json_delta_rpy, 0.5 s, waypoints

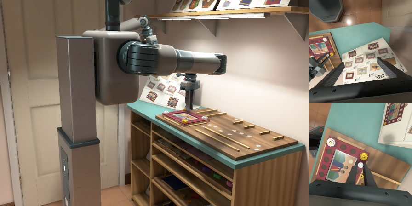R 597 162 59, 0 -1 -100, 97 26 0, 21. L 525 466 313, 30 0 -95, 1 100 0, 128. Base. Camera -429 -1198 524, 48 84 -25, 87 -50 2

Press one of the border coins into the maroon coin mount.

{"right": {"position": {"x": 0.0, "y": 0.1, "z": -5.9}, "rotation": {"roll": 0.3, "pitch": -0.2, "yaw": 0.0}, "grip": 0.15}, "left": {"position": {"x": 0.1, "y": -0.3, "z": 0.1}}, "base": {"forward": -0.3, "left": -0.2, "turn_left": 0.0}}
